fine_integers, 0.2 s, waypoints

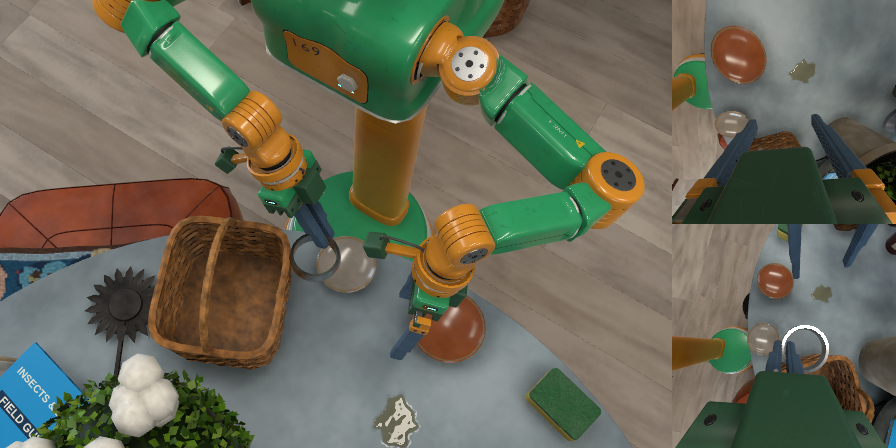R 311 114 216, 4 43 -90, 99 11 9, 6. L 350 269 198, 25 -9 -96, 91 37 20, 80. Camera 599 330 1122, -32 -21 -92, -55 84 -1
31061,11392,21641,-18707,-21296,-5108,590,35004,26887,19821,16273,23697,1000,8000

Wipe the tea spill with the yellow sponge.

36206,5020,25999,-18161,-21802,-5587,40,33190,35454,16344,19889,22820,2885,8000
